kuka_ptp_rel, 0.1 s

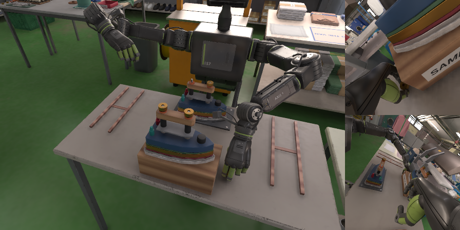R joints 120 66 -91 81 138 -89 -42, 438 -302 252, -3 20 -98, 33 93 18, 20, tips 16 22 106, 17 71 107, 6 44 74, -10 41 66, -22 39 59. L joints 107 28 -121 74 82 -46 52, 655 167 16, 0 0 -100, -100 5 0, 19, tips 15 -29 124, 24 -64 125, 6 -63 125, -10 -40 61, -21 -39 55. Torso joints 235. Base. Camera 1165 142 667, -72 -26 -64, -34 94 0

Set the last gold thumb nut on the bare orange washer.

R: GRIP(20.5)
L: GRIP(4.7)
L: SET_thumb({thumb_x -0.4, thumb_y 3.1, thumb_z 1.5})
L: SET_index({index_x 0.2, index_y -1.7, index_z 0.4})
L: SET_middle({middle_x 0.2, middle_y -1.7, middle_z 0.5})
L: SET_ring({ring_x 0.1, ring_y -0.4, ring_z -0.9})
L: SET_little({little_x -0.7, little_y -0.1, little_z -1.0})
